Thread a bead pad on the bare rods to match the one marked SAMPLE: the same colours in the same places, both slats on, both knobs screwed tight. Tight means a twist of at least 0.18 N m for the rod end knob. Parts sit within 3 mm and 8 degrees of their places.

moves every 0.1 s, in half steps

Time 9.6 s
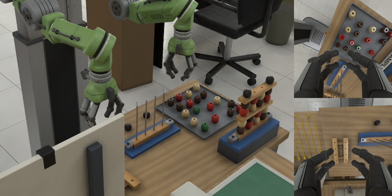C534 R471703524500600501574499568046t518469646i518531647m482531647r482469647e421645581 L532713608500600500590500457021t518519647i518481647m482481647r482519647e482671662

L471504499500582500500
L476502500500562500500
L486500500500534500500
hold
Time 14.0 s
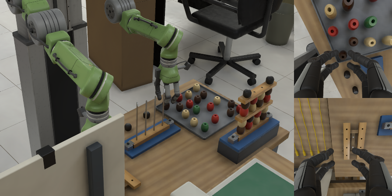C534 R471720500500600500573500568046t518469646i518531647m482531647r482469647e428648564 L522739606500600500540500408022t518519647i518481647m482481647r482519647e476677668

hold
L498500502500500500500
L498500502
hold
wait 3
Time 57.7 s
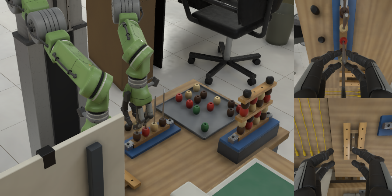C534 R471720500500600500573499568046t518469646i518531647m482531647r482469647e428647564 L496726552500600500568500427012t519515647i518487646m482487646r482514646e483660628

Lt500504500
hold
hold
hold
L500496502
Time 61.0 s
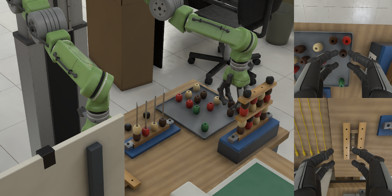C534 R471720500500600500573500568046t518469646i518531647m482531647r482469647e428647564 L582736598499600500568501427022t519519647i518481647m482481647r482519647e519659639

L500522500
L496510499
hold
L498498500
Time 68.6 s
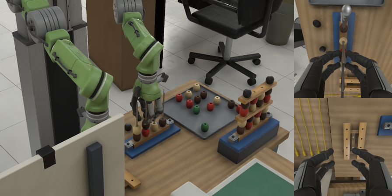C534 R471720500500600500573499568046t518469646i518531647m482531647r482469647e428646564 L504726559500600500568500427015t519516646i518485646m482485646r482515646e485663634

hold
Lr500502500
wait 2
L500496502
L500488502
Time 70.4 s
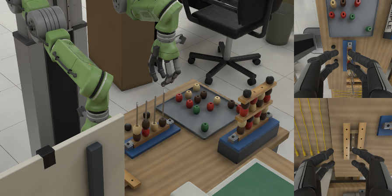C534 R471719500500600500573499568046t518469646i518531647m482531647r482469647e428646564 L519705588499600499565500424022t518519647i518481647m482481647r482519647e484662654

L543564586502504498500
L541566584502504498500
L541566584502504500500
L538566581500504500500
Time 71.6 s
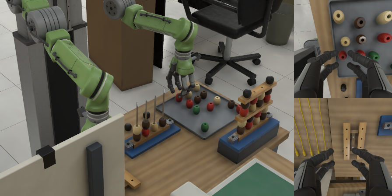C534 R471720500500600500573500568046t518469646i518531647m482531647r482469647e428646564 L536738619500600500562500421022t518519647i518481647m482481647r482519647e476673668

hold
hold
hold
L498500500
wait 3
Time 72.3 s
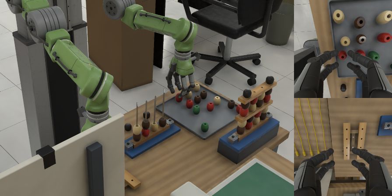C534 R471720500500600500573500568046t518469646i518531647m482531647r482469647e428646564 L536739619500600500562500421022t518519647i518481647m482481647r482519647e476673668

L498514500t500495500i500505500m500505500r500495500
L498528500
L498530500t500495500i500505500m500505500r500495500
L498524500t500495500i500505500m500505500r500495500
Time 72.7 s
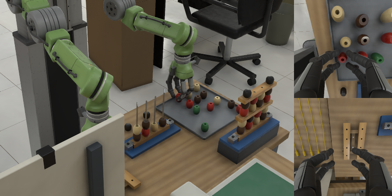C534 R471720500500600500573500568046t518469646i518531647m482531647r482469647e428646564 L536743619500600500562500421012t518514647i518485647m482486647r482515647e476674668

L498514502t500496500i500505500m500505500r500495500
Lt500497499i500505498m500505498r500495498
Lt500497499i500505498m500505498r500495498
Lt500497499
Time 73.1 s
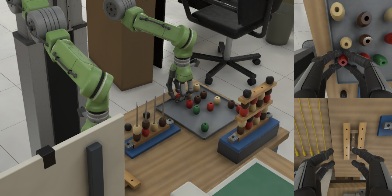C534 R471720500500600500573500568046t518469646i518531647m482531647r482469647e428646564 L535745619500600500562500421004t519510646i518490646m482491646r482509645e476674668

hold
L498496500
L498486500
L498470500
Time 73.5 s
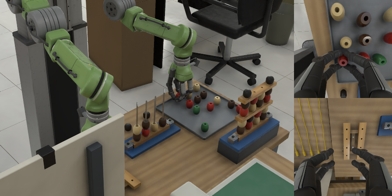C534 R471720500500600500573500568046t518469646i518531647m482531647r482469647e428646564 L535744619500600500562500421001t519508646i518492645m482492645r482508645e476674668

L495446493
L490424479
L480416457500498500500
L471420438
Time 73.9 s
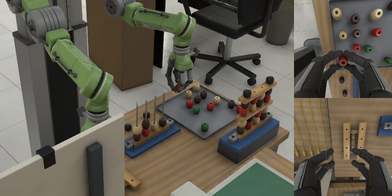C534 R471720500500600500573500568046t518469646i518531647m482531647r482469647e428646564 L533730614501600499562499422000t519508646i518492645m482492645r482508645e477671667

L465424427500496502500
L462426423500496502500
L462426423500496502500
L464426423500496502500
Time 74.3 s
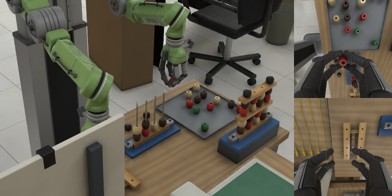C534 R471720500500600500573500568046t518469646i518531647m482531647r482469647e428646564 L526714598501600500564499423000t519508646i518492645m482492645r482508645e482666660

L462428419500496502500
L461434417500496502500
L459448416498496502500
L461464415498496500500
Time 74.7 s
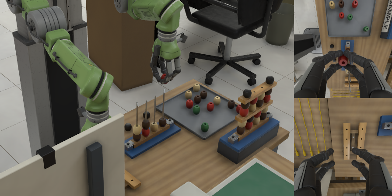C534 R471720500500600500573500568046t518469646i518531647m482531647r482469647e428646564 L518700580500600500567500425000t519508646i518492645m482492645r482508645e486658648

L465480427
L472492442498498500500
L479498461
L488498478
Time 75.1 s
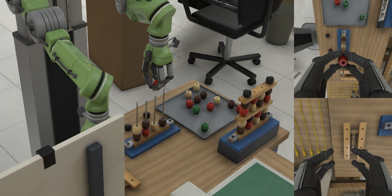C534 R471720500500600500573500568046t518469646i518531647m482531647r482469647e428646564 L511698566500600500568500427000t519508646i518492645m482492645r482508645e487654638

L495498493
hold
hold
hold
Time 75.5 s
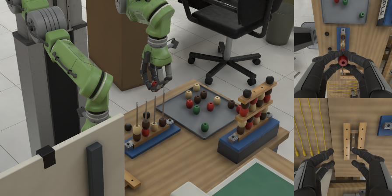C534 R471720500500600500573500568046t518469646i518531647m482531647r482469647e428646564 L511698565500600500568500427000t519508646i518492645m482492645r482508645e487654637

hold
hold
L501500504
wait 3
L500502502
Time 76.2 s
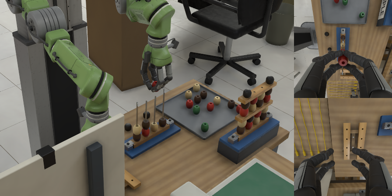C534 R471720500500600500573500568046t518469646i518531647m482531647r482469647e428646564 L511698565500600500568500427000t519508646i518492645m482492645r482508645e487654637

L500506502
L501518504
L499526504
L498528502
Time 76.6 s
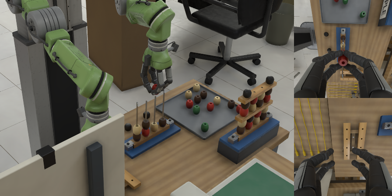C534 R471720500500600500573499568046t518469646i518531647m482531647r482469647e428646564 L511702565500600500568500427000t519508646i518492645m482492645r482508645e487656637

L500528502500500500500
L500538502
L498554502
L498570502
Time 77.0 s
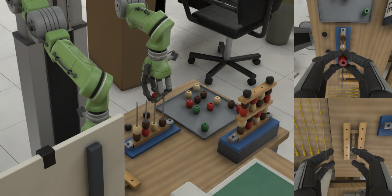C534 R471720500500600500573500568046t518469646i518531647m482531647r482469647e428646564 L511711565500600500568500427000t519508646i518492645m482492645r482508645e487660638

L499578504
L501566504
L501546504
L498522502
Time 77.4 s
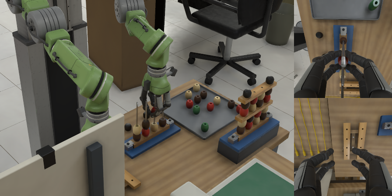C534 R471720500500600500573500568046t518469646i518531647m482531647r482469647e428646564 L511725565500600500568500427000t519508646i518492645m482492645r482508645e487664639

L498506502
hold
hold
Lt500500499m500501500r500499500
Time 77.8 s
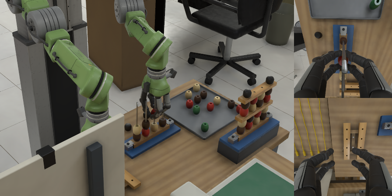C534 R471720500500600500573499568046t518469646i518531647m482531647r482469647e428646564 L511726565500600500568500427000t519508646i518492645m482492645r482508645e486665639

Lt500504501i500496501m500496501r500504501
Lt500509501i500491501m500491501r500509501
Lt500510501i500490501m500489501r500511501
hold
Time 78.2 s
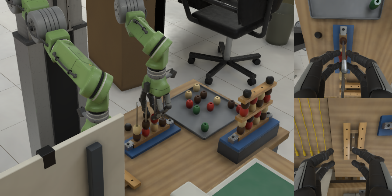C534 R471720500500600500573499568046t518469646i518531647m482531647r482469647e428646564 L511726565500600500568500427015t519516647i518485646m482485646r482515646e486665639

hold
hold
Li500499500
L500498502
L500496502
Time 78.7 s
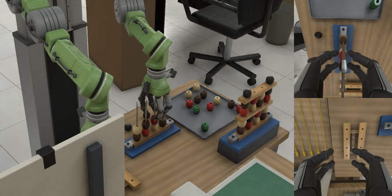C534 R471720500500600500573499568046t518469646i518531647m482531647r482469647e428646564 L511725565500600500568500427022t519519647i518481646m482481647r482519646e486665639

L500488502
L498478502
L498456502
L499428504e505482491
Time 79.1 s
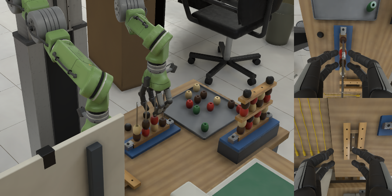C534 R471720500500600500573499568046t518469646i518531647m482531647r482469647e428646564 L511718565500600500568500427022t519519647i518481646m482481647r482519646e486663639

Re502506498 L503408508e505474491
L509400517e507468491
L521418541502498502500
L541454572
